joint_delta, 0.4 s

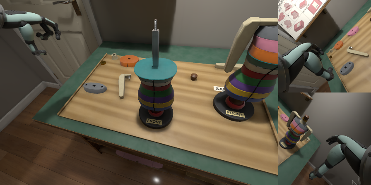R joints 111 117 -39 111 143 -108 62, 422 -372 407, 17 2 -98, 98 8 17, 81, tips 13 -20 98, 18 98 99, 3 99 100. L joints 32 88 30 116 119 -109 65, 492 388 277, 15 -3 -99, -99 5 -15, 33, tips 13 -8 95, 13 -71 96, 5 -36 62. Torso joints 109. Base. Head 18 31. Camera 243 29 443, 60 27 -75, 29 -95 -10

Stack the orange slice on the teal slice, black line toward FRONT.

Rt500500500i500500500m500500500 L613388290433309573467498t500497498i500502498m500499499 B500500500 E499500
